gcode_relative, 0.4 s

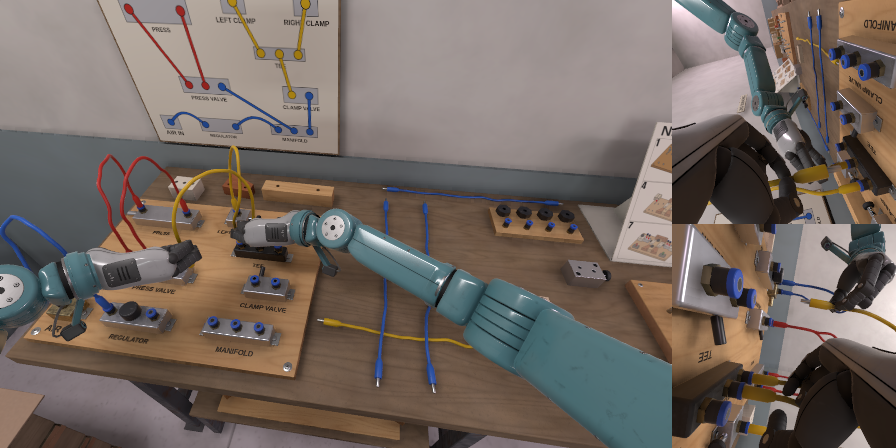R 615 98 101, 79 34 -51, -25 94 23, 10, tips 18 29 106, 18 64 107, 6 44 74. L 520 197 162, 83 -32 -46, 25 94 -21, 0, tips 18 -38 106, 19 -52 108, 7 -45 62. Base. Head -7 46. Camera 135 -11 584, 69 -9 -72, -13 -99 0

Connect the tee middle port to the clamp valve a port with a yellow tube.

T1 G91 G1 X-16.2 Y-8.7 Z7.7 A0.1 B0.4 C0.1 S10.7
T1 M100 (index) 0.5 -4.4 -0.1
T1 M100 (middle) 0.1 -1.2 -0.4
T2 G91 G1 X-0.3 Y0.3 Z-0.2 A-0.4 B0.1 C0.0 S0.0
